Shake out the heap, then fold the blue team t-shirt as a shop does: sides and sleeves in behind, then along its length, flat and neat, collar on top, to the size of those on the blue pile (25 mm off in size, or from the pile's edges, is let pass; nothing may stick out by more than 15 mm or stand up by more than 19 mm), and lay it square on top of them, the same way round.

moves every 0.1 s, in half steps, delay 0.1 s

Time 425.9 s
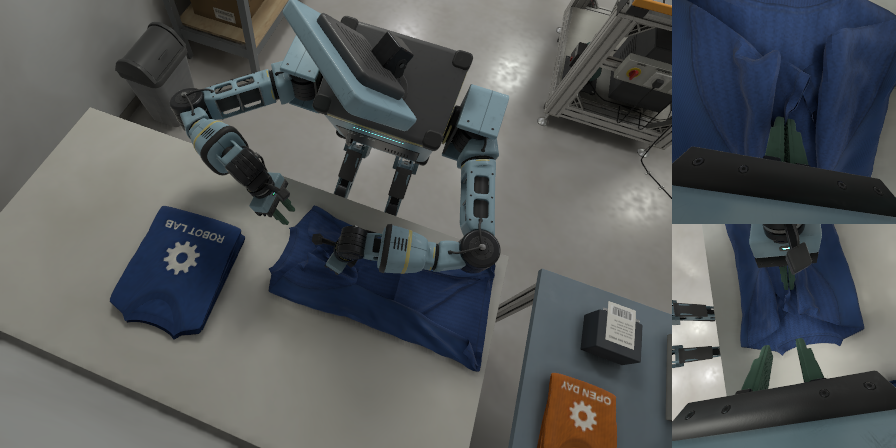C565 R476752372544588483464500407033e406723441 L509787351482598511552500585003e595728338

L497502496
hold
hold
hold
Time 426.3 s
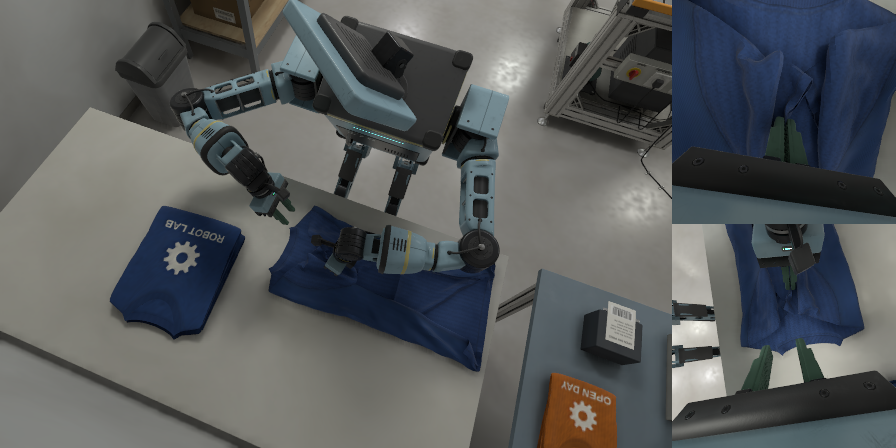C565 R476752372544588483464500407033e406723441 L509787350482598511552500585003e595729338

L500484498502498502500
L499468496503498504500
L499460496503496504500
L498460498503496504500
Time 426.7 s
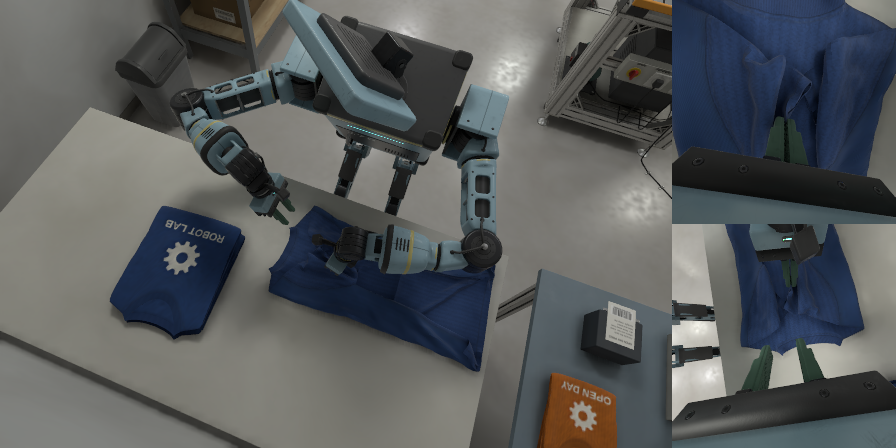C565 R476752372544588483464500407033e406723441 L509783350480597512551500586003e596727338

L499460496503498504500
L499464496503498504500
L498478498501498504500
L500492500
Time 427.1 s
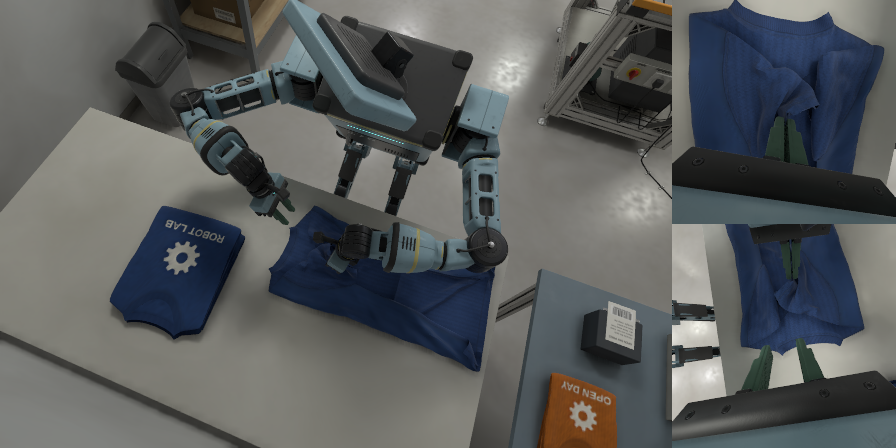C565 R476752372544588483464500407033e406723441 L508775349476596513549500587003e598724337

hold
hold
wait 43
L496482483502498502500
L494466467503496506500
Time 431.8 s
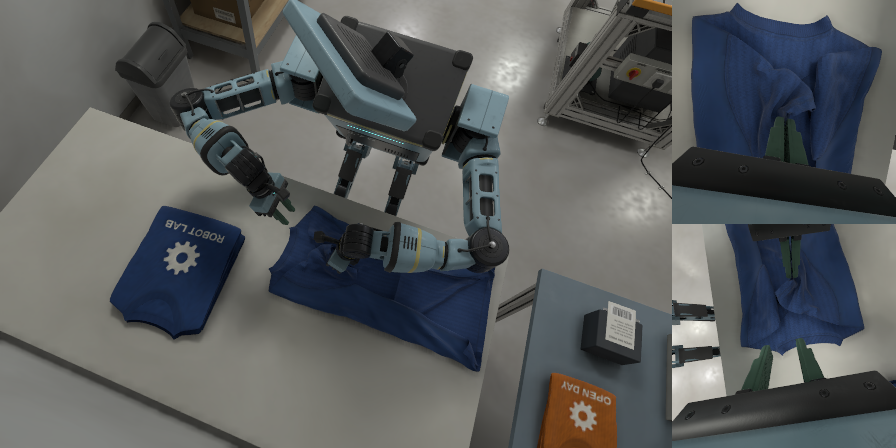C565 R476752372544588483464500407033e406723441 L508774349476596513549500587003e598724337

L493458457505496509500
L493460457505498509500
L493460459503496508500
L493460461503496508500
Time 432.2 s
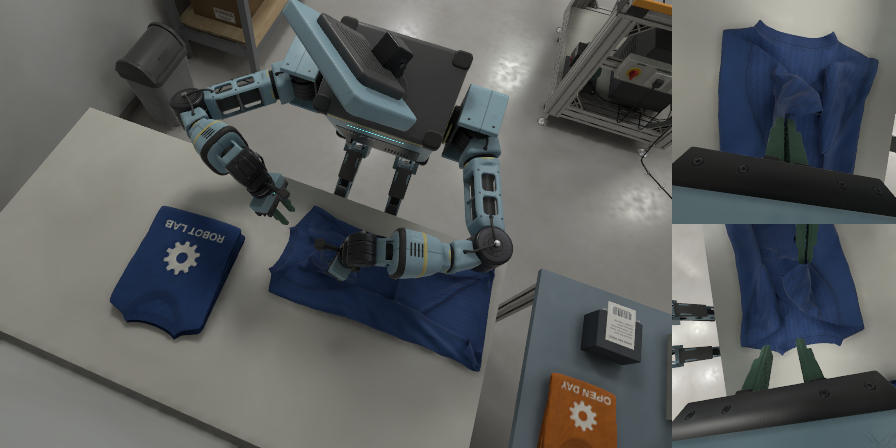C565 R476752372544588483464500407033e406723441 L507766341470594516547500588003e600722337

L493458459505496509500
R502502498 L493462459503496508500
R511508493e503496490 L491474457499496510500
R522514489502500502500 L491488457493496511500
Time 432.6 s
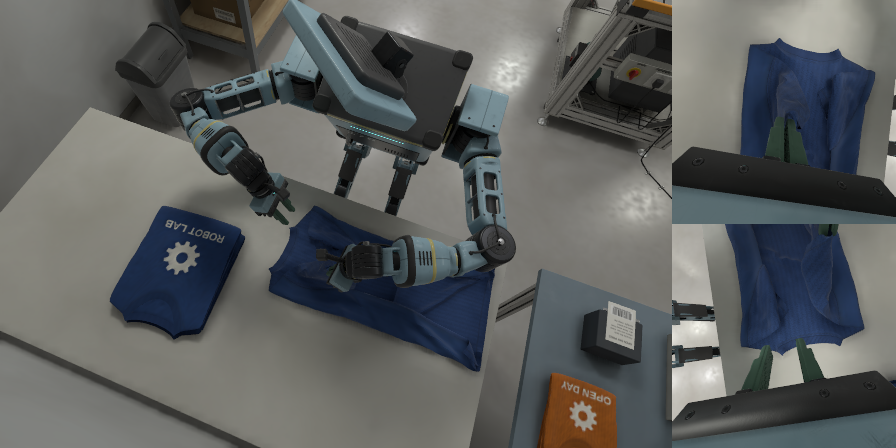C565 R476752372544588483464500407033e406723441 L505758332464592517544500590003e600720337

R528518485501500504500 L493494455490496513500
R530520484501500504500 L493494455490496513500
R530520484501500504500 L491494457490496513500
R528518483 L491494457488496513500
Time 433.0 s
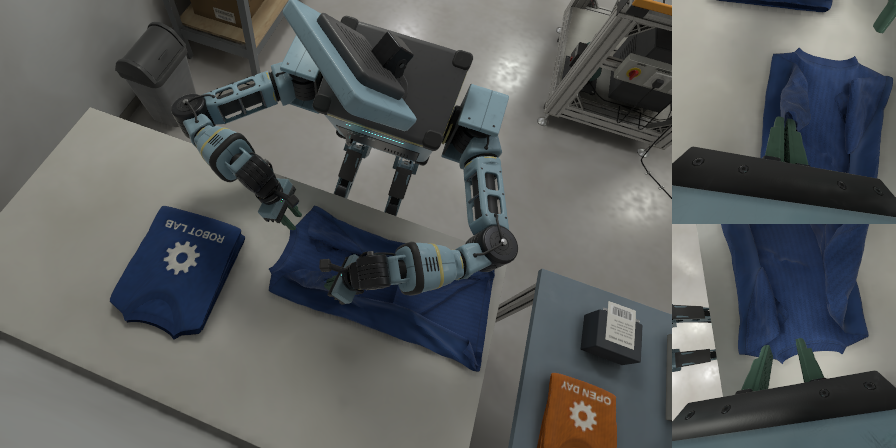C565 R481756369542590484464500407033e409724435 L504755323455589511541509591003e601720337

R526518485500500504500 L493494457488496513500e508498499
R528518485501500504500 L493492455490496513500
R528518483 L493492455490496513500
R526516485502500502500 L493494459491496511500
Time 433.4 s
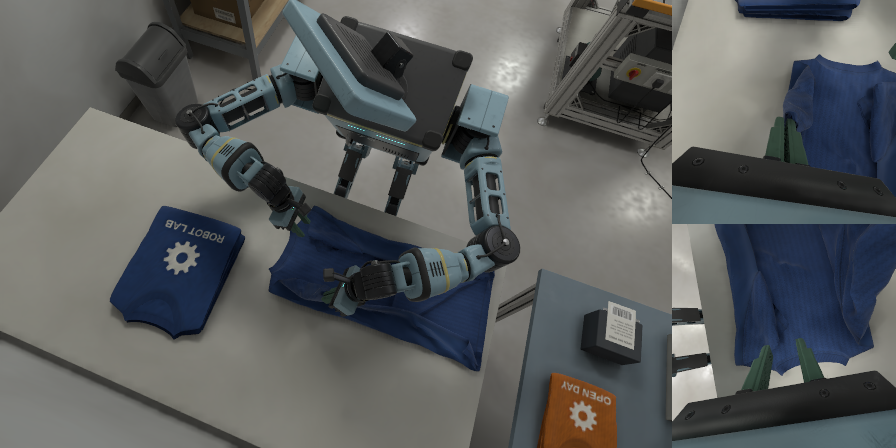C565 R487760366539591485464500407033e412725427 L502754313447585503538520590003e603720337

R515512490 L495498475
R506504497 L497498492498500504500
hold
hold
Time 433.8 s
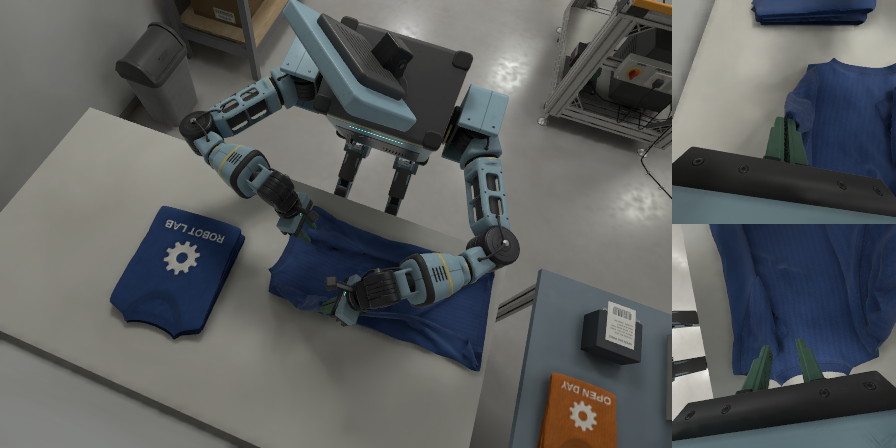C565 R491762364538591486464500407033e415727423 L501753307443582499535526590003e603721337

hold
hold
hold
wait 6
R507520495503506508500
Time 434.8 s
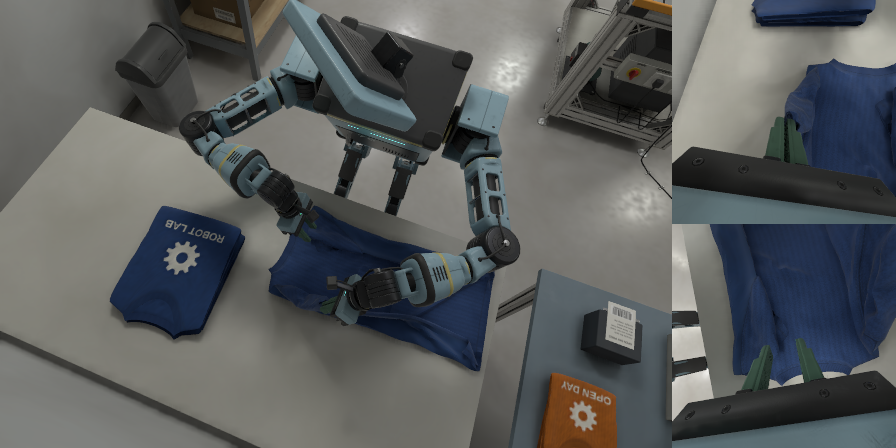C565 R491762364538591486464500407033e415727423 L501753307442582499535526590003e603721337

R512542487508512515497
R516552484512516518500e532498456
R516550486512516518500e534498456
R514548486512516518500
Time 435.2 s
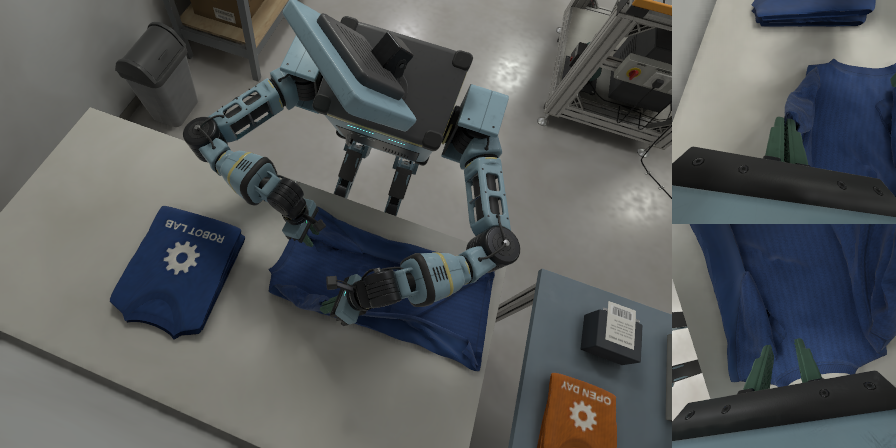C565 R493769362529595488457502410030e419727418 L501753307442582499535526590003e603721337

R512548487510514517500
R509542493507508511500
R504536499
R500532502
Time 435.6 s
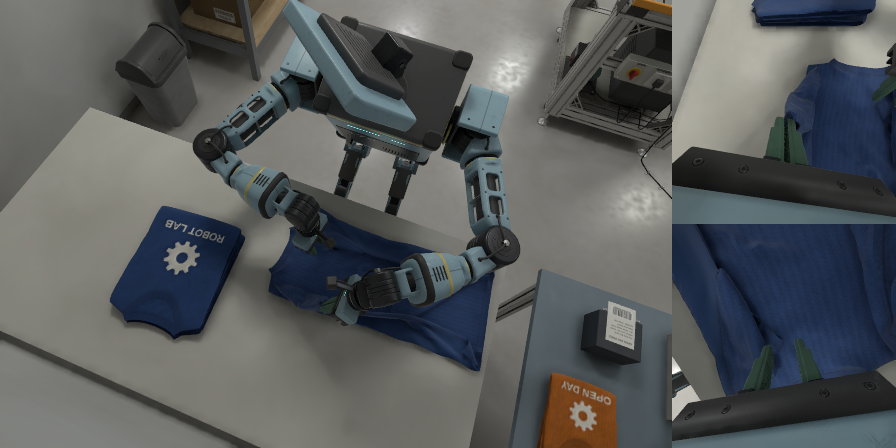C565 R496779359517598494448504414030e426729410 L501753307442582499535526590003e603721337

R500530502
R503520506
R507510511
R508504513
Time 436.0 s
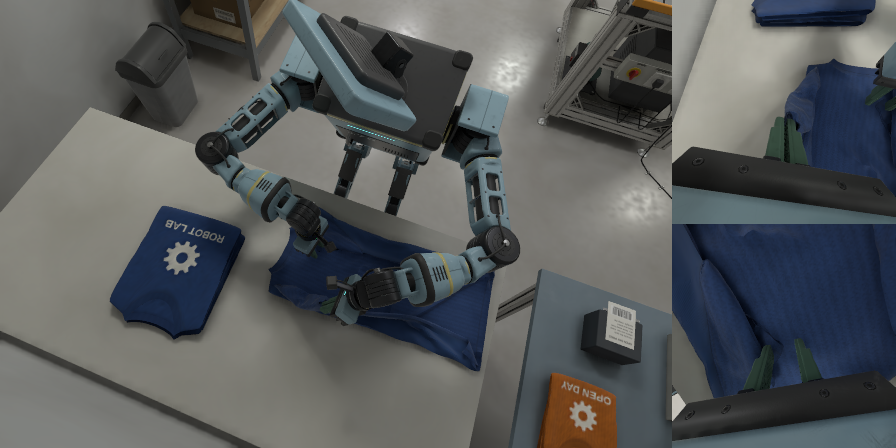C565 R496785360517598494448504414030e426732410 L501753307442582499535526590003e603721337

R506506513
R503508506
R502508502
hold
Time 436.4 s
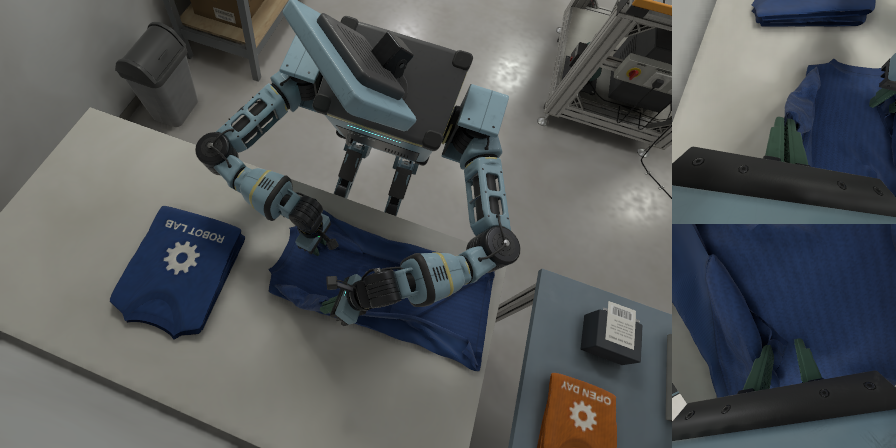C565 R498787362517598494448504415030e426733411 L501753308442582499535526590003e603721337

hold
hold
R502500502500500500493
R501502504500500500490
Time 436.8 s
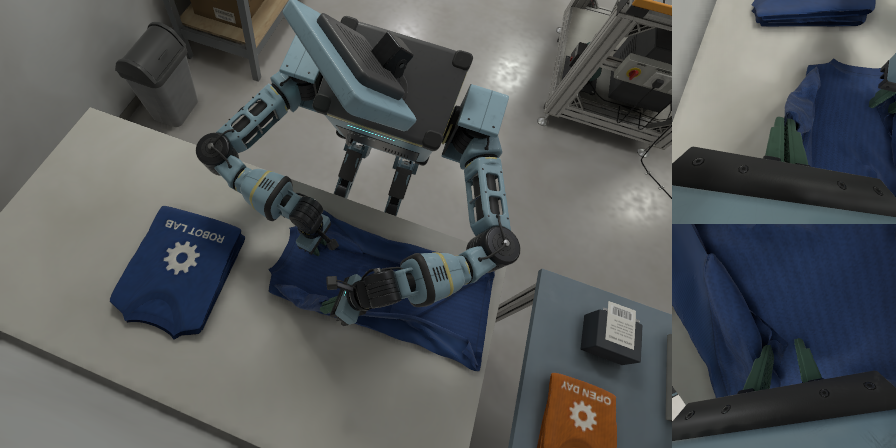C565 R498787362517598494448504414028e426733411 L501753307442582499535526590003e603721337

R501502504
R501500504500500500493
R503500504
R503502504500500500496
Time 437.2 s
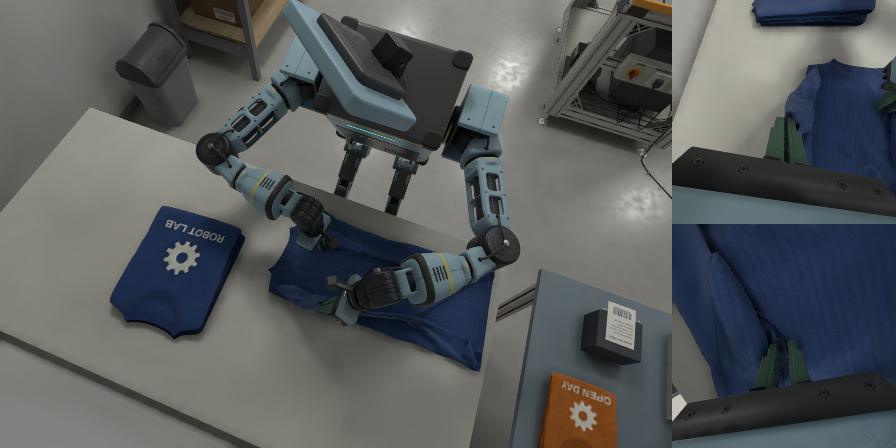C565 R498787363517598494448503414013e426733411 L501753307442582499535526590003e603721337

R503502504
R501500504500500500497
R501500504
R503502504500500500495
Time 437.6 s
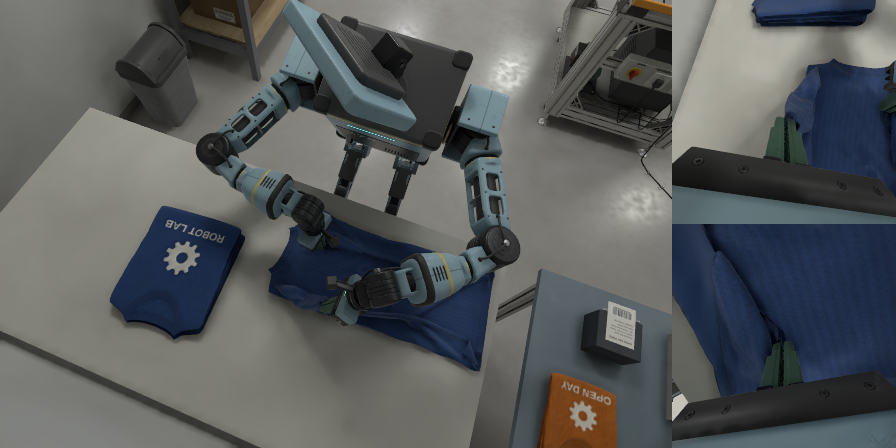C565 R499787364517598494448503414003e426734411 L501753307442582499535526590003e603721337

R503502504
R503500504
hold
hold
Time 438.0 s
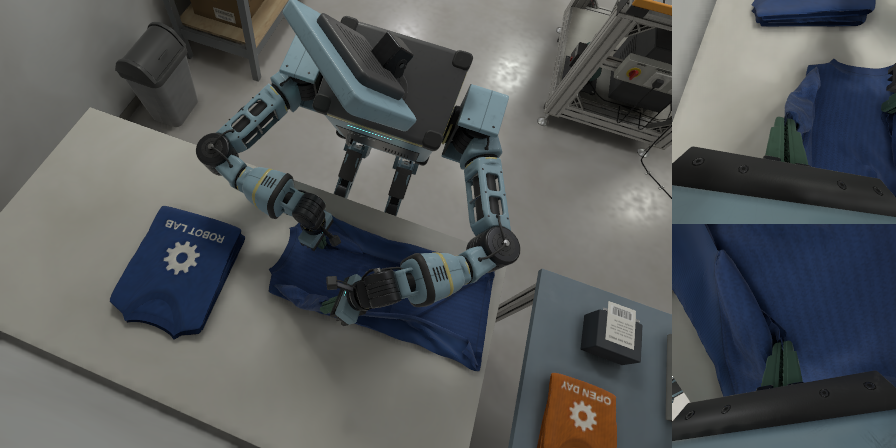C565 R500787365517598494448503414002e426734411 L501753307442582499535526590003e603721337

R500502500
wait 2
R497482494496498498500
R494464487495494495500
R492456485493492493500
R492456485493492493500
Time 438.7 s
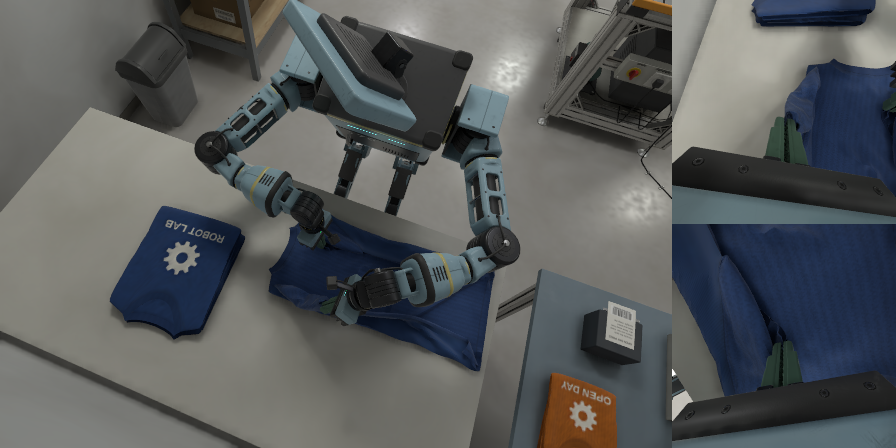C565 R499784364519598492450502413002e425732412 L501753307442582499535526590003e603721337

R492456485495494495500
R494458485495494495500
R497474490
hold
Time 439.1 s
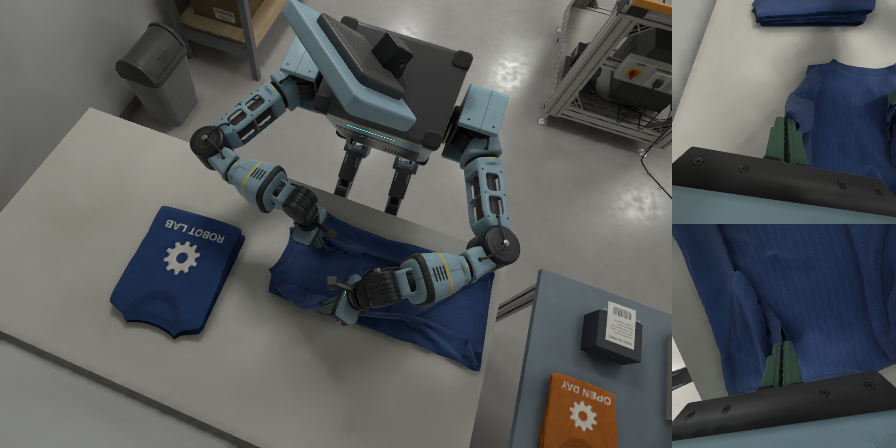C565 R497774361524596488455500411002e423729413 L501753307442582499535526590003e603721337

R500500500
hold
hold
R500482498497498496500
R499462494495496489500
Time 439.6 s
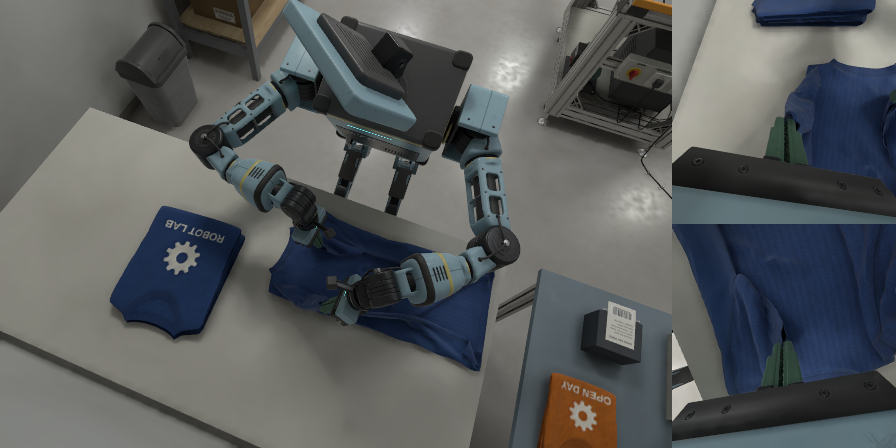C565 R497773360525596488456500410002e423728413 L501753307442582499535526590003e603721337

R499452492496494487500
R499454492495494489500e491484509
R499454492495496489500e491482509
R499456490495496489500e491488509
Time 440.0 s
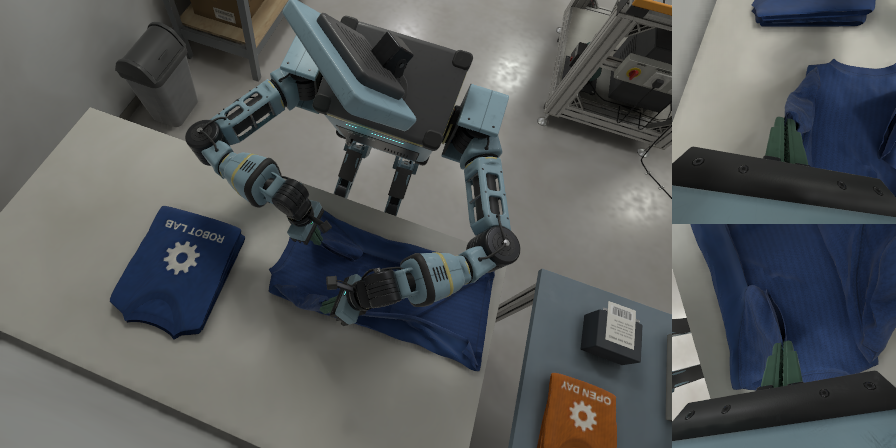C565 R497763358533593485459500409002e421726415 L501753307442582499535526590003e603721337

R496474481495496491500e498496502
R495492473497494494500
R494500469499494496500
R494504469499496496500
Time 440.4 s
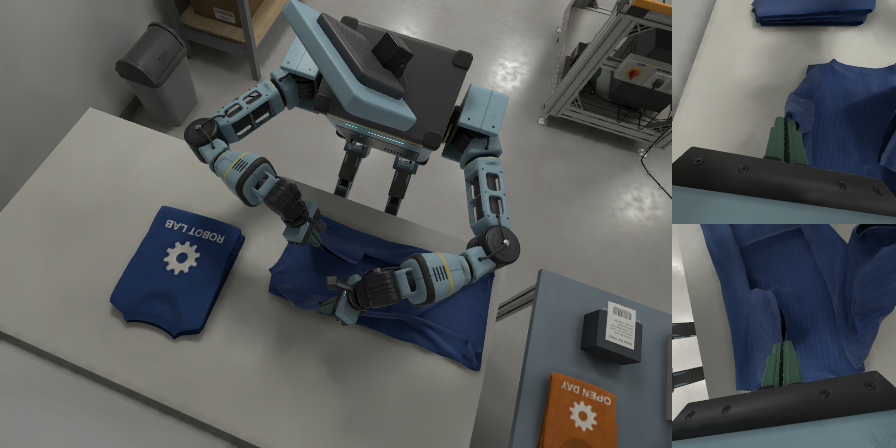C565 R496758354539591484463500407002e420724415 L501753307442582499535526590003e603721337

R495516471
R495530473
R495538475
R495540477
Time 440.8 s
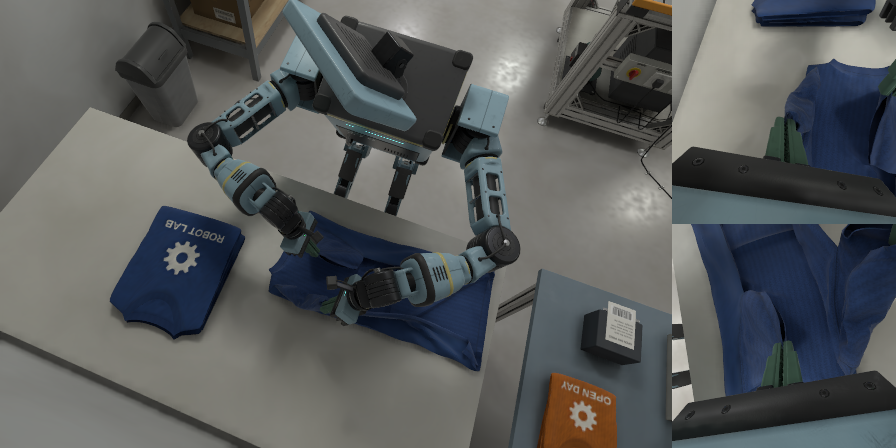C565 R495762348541590484464500407002e422727414 L501753308442582499535526590003e603721337

R495540477
R495538477
R496536481500500502500
R496536485
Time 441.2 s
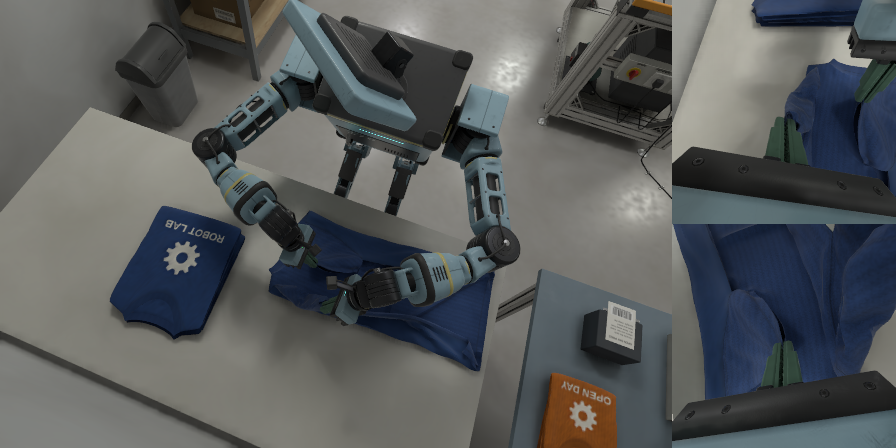C565 R494771343541590484464500407002e424731412 L501753307442582499535526590003e603721337

R497536490500500504500
R497536492
R497536490501500504500
R497532490
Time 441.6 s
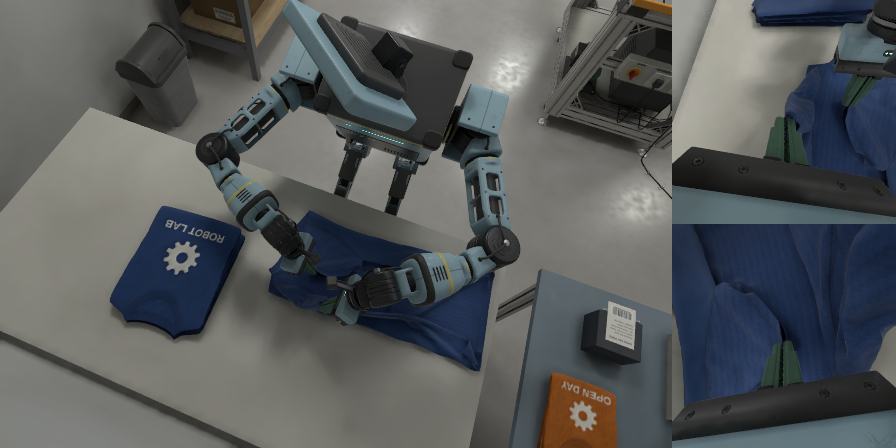C565 R493779341539591484463499407002e426734411 L501753308442582499535526590003e603721337

R499520494
hold
R500500500
R500500500
hold
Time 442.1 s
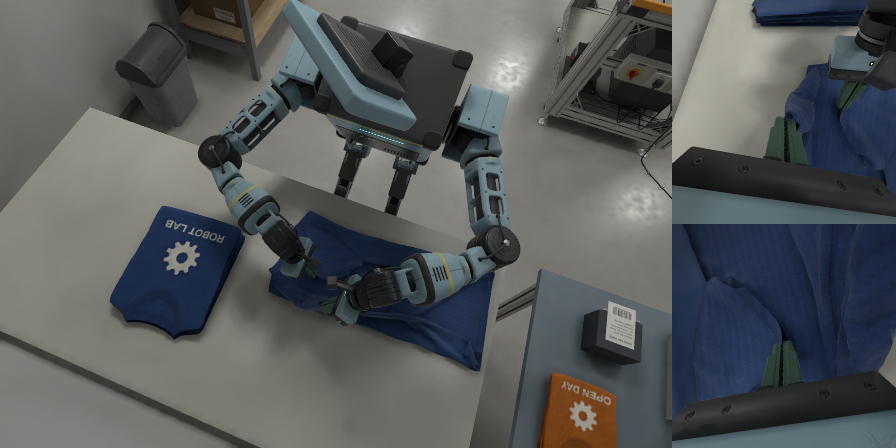C565 R493782339538591485463500407002e427736410 L501753308442582499535526590003e603721337

R500488500
R498466502500500498500
R498446502499500496500
R498440504499498494500
R498440504497498494500
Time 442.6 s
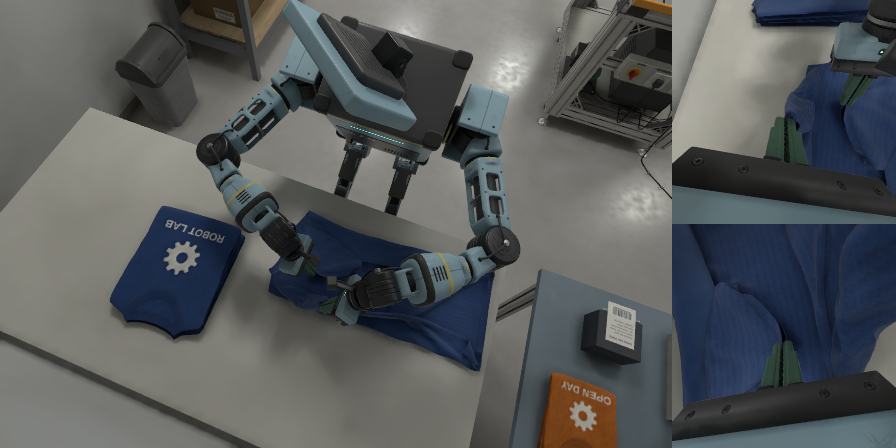C565 R493776340539591484463500407002e426733411 L501753307442582499535526590003e603721337

R498442504497500494500e489472505
R498458500499500496500
R497492490
R496520483
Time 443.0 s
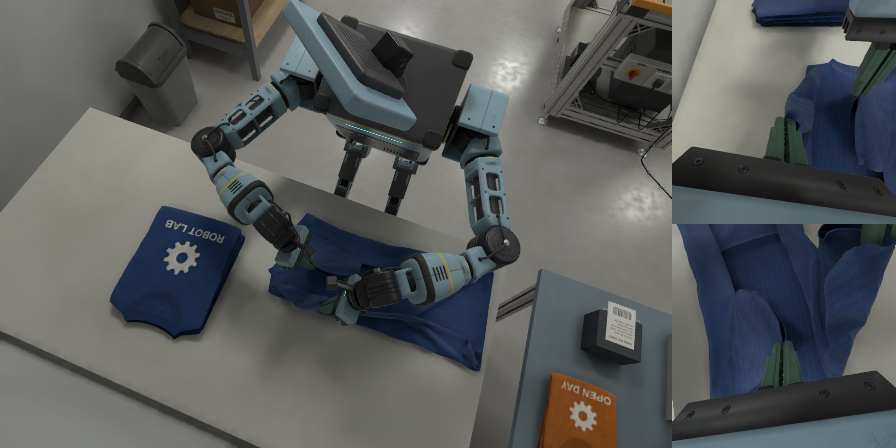C565 R492764340543589483464499407002e424728411 L501753308442582499535526590003e603721337

R496530481
R494530481
R494530481
R496528481
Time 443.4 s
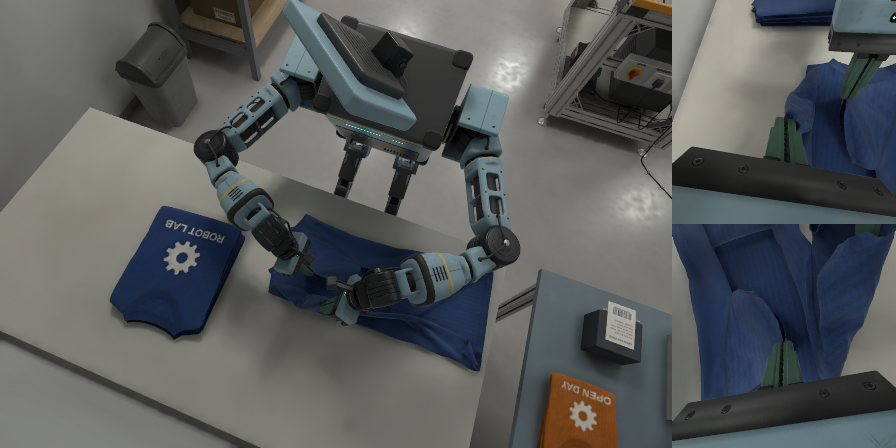C565 R491769336543589483464500407002e426731410 L501753307442582499535526590003e603721337

R498530486500500502500
R497534490501500506500
R497534492501500506500
R497534490501500506500
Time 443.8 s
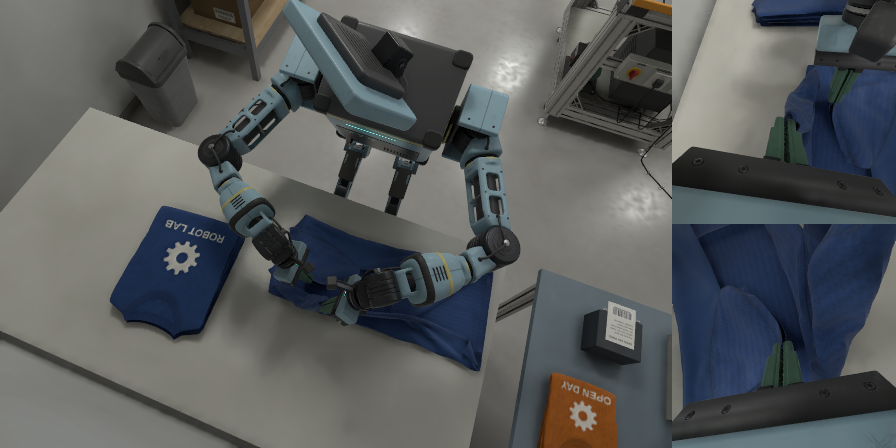C565 R490776333542589484464500407002e428733408 L501753307442582499535526590003e603721337

R497534490503500506500
R497526492
R499512496500500502500
R500504500
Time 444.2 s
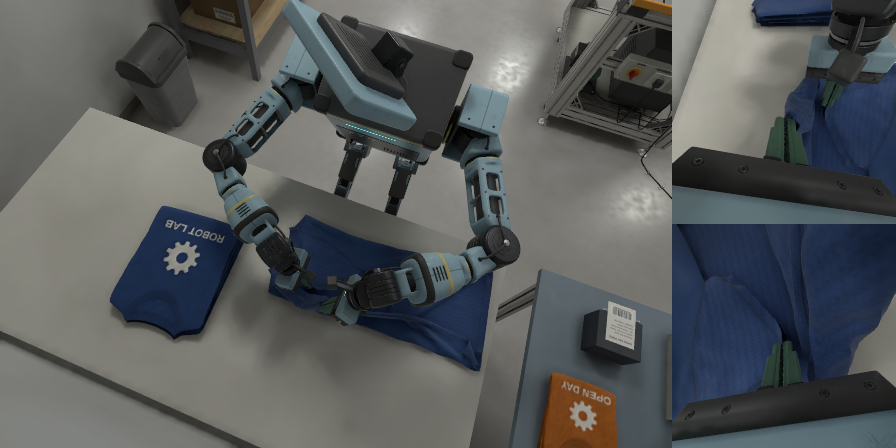C565 R490783331538591485464500407002e431735406 L501753307442582499535526590003e603721337

hold
hold
hold
R500508500
R498514498500500500510
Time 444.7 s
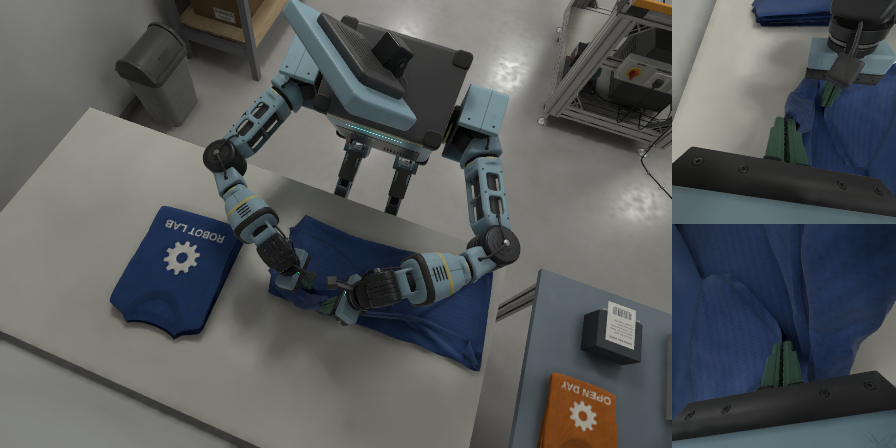C565 R490784331538591485464500407002e431735406 L501753307442582499535526590003e603721337

R498510498500500500507
R500502496
R500500496500500500506
R500500496
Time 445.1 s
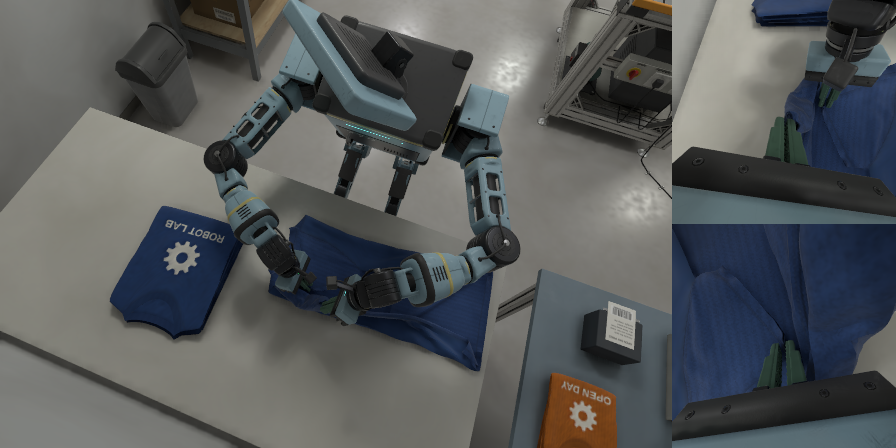C565 R490785331538591485464500407008e432736406 L501753307442582499535526590003e603721337

R499500490496500503500
R498500484489500505500
R498500482487500504500
R496496485488500503503
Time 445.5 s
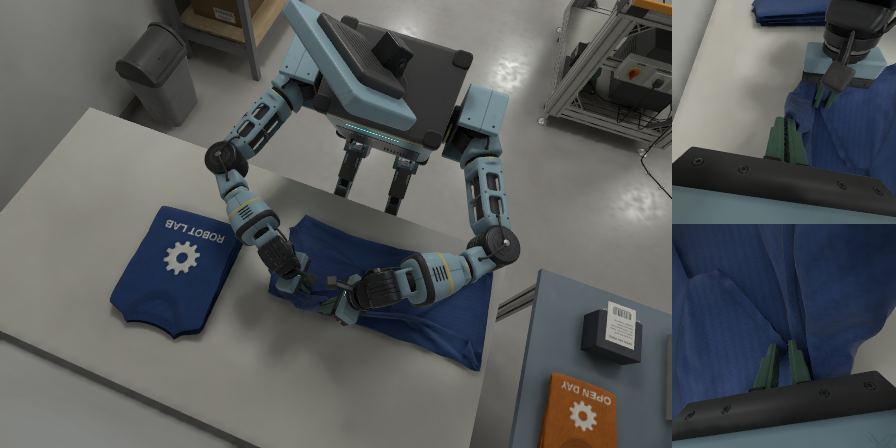C565 R490785328536591482464496407014e432736406 L501753307442582499535526590003e603721337

R486476500494500499500
R476454517503500494500
R471444525507500491500
R471444527507500491505
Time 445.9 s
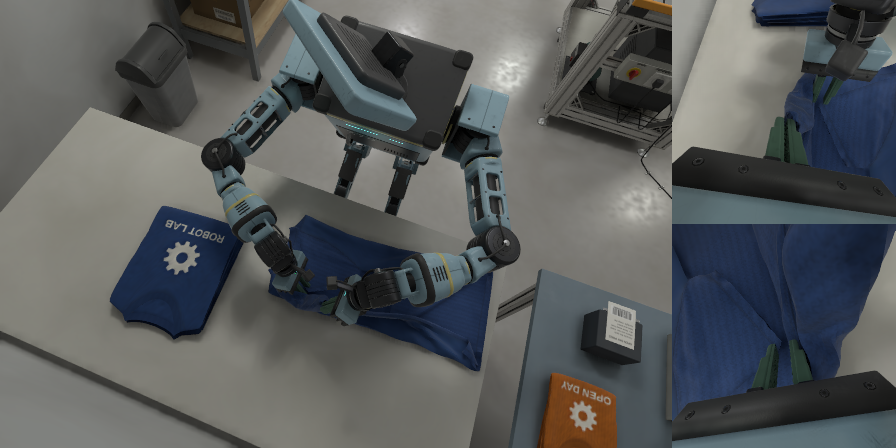C565 R487780328537590478464492407017e429734408 L501753307442582499535526590003e603721337

R471444527507500491500
R472444529507500491500
R478450546503500492500
R482456566501500494503
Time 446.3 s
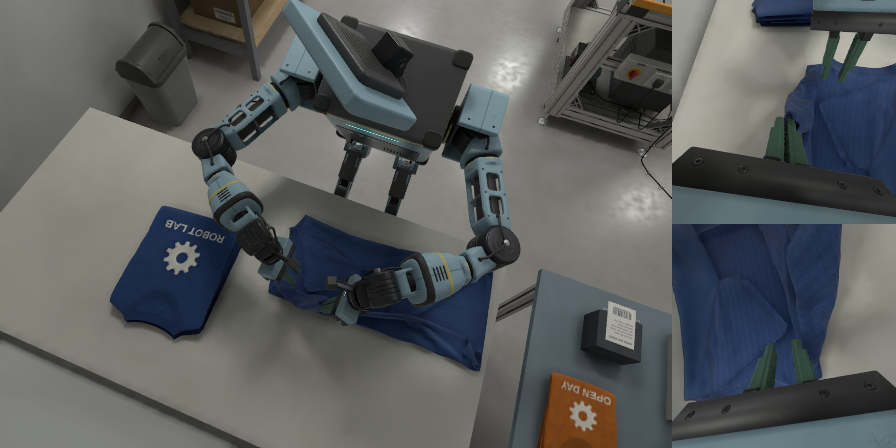C565 R480768334543589482463499407022e423730413 L501753307442582499535526590003e603721337

R487460577499498496500
R487460577499498496500e458482559
R487460575500500496500
R487460575501500494500
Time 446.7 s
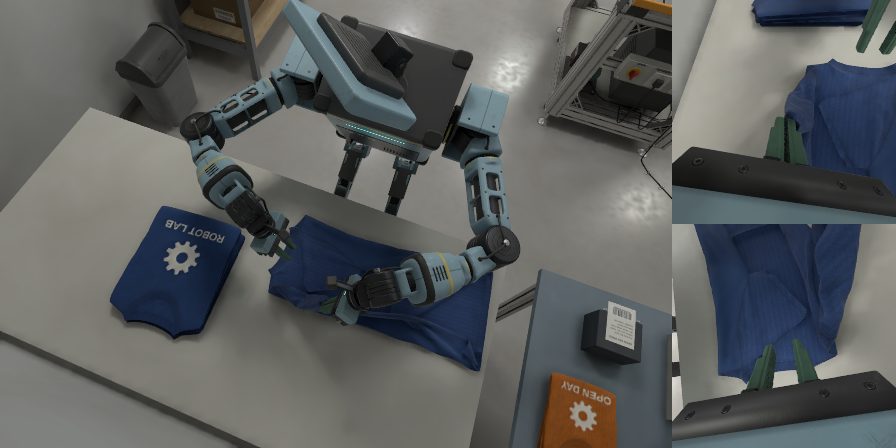C565 R477759350546587481464499407025e414727425 L501753308442582499535526590003e603721337

R489460577499500494500
R489464571499500496503
R492478545
hold
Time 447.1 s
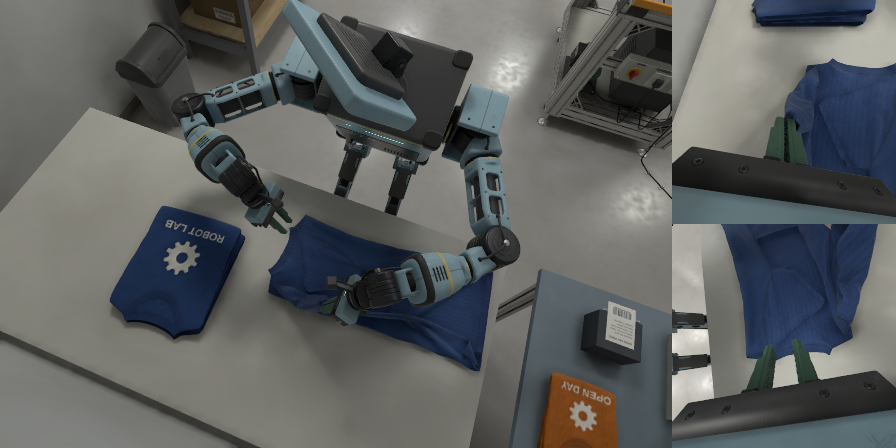C565 R474750366549585480463499407027e407724439 L501753308442582499535526590003e603721337

hold
hold
hold
hold
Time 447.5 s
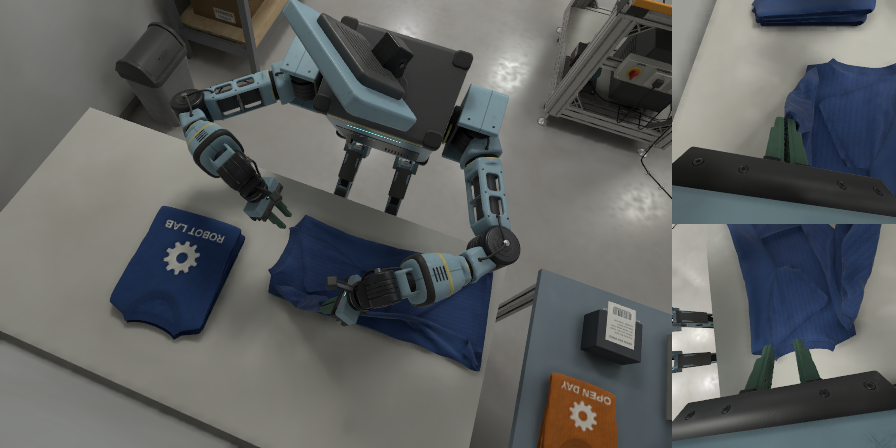C565 R474750368549585481464500407028e407724441 L501753307442582499535526590003e603721337

L505494525501506494500
L508488547503512490500
L511486558503514488500
L511488560503514488500
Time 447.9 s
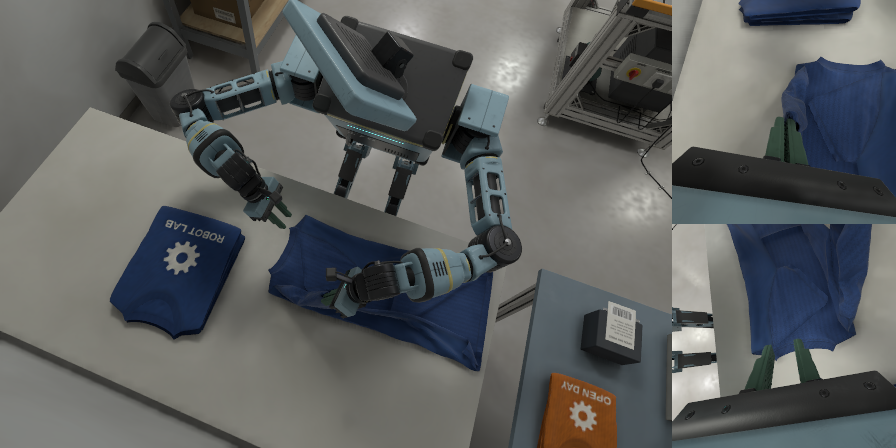C565 R474750368549585481464500407028e407724440 L502751314446584503541523588003e603720337

L511488558503514488500
L511490558503514488500
L512502554501514490500
L512518550501514490500
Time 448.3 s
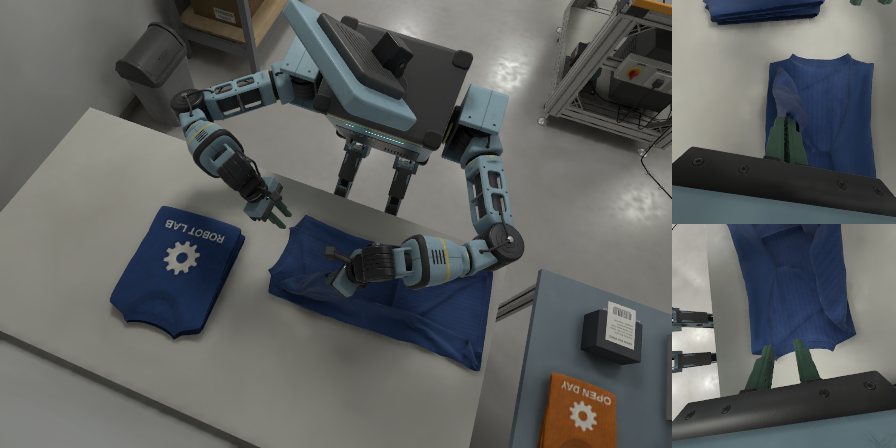C565 R474750368549585481464500407028e407724440 L505749327454588509552518584003e604717337

L514526548499514492500
L514528548499514492500
L516526548499514492500
L516526546499514492500
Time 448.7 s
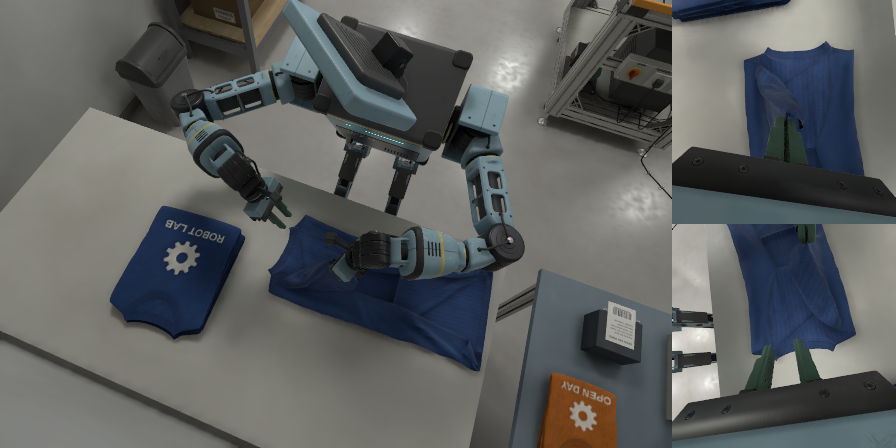C565 R474750368549585481464500407028e407724440 L508755337461591513561515578003e604718337

L513530538497514492500
L510536531497514494500e498504500
L509538529497512494500
L509538527495510493500
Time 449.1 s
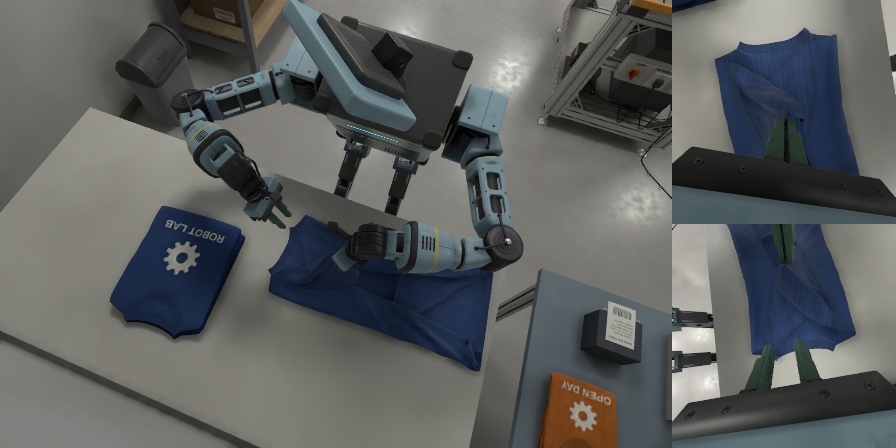C565 R474750368549585481464500407028e407724440 L510762345468593515569513571003e604720337

L509538527495512493500
L509538525497512496500
L507536521497508496500
L506536515
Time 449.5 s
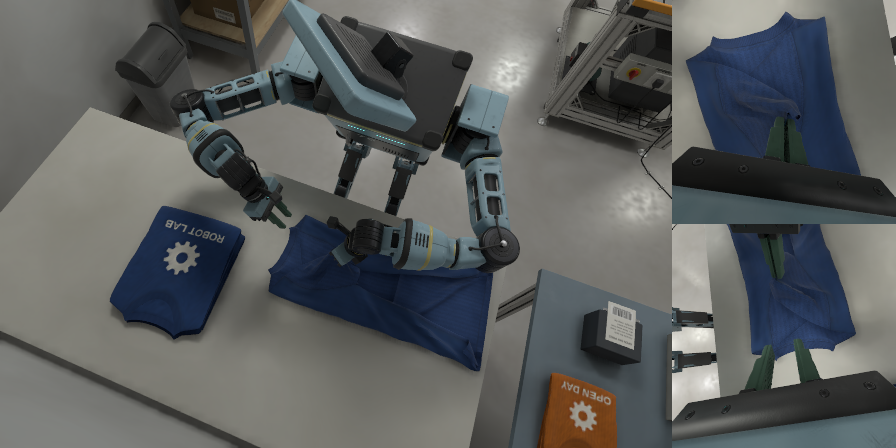C565 R474750368549585481464500407028e407724440 L512770351473595514575512565003e604723337

L504536513498502498500
L504536513498504498500
L504534513496504498500
L504532513
